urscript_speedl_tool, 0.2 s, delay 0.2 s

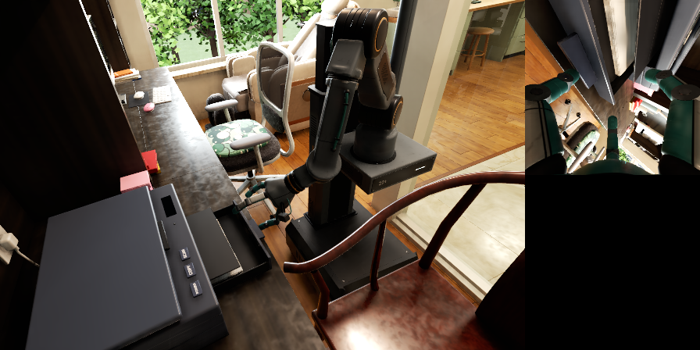R -84 583 607, -80 60 4, -54 -75 38, 104, tips 0 -61 147, 52 30 147, -52 30 147. Camera 664, -5 60 80, 100 8 0

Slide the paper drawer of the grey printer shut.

speedl(in_tool([0.107, 0.024, 0.117, -0.77, 0.45, -0.05]), a=5)
rq_move(70)
set_thumb([0.000, 0.000, 0.000])
set_index([0.000, 0.000, 0.000])
set_middle([0.000, 0.000, 0.000])
